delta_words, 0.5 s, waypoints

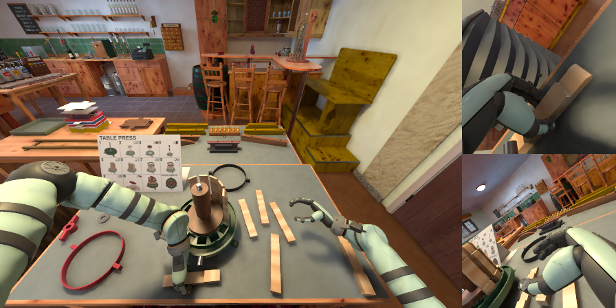R 225 490 302, -99 17 1, 0 -2 100, 43, tips 13 12 104, 20 67 105, 5 66 105. L -137 617 143, 22 98 2, -10 0 100, 25, tips 13 -21 104, 20 -58 105, 6 -58 105. Base. Head 0 32. Camera 631, 0 62 79, 100 0 0

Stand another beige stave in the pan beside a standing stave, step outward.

R right 0 tipaway 0 open 1t500500500i501501500m500500500 L right 6 up 41 near 14 ccw 1 close 14t502484495i499507498m499507498 B500500500 E499500
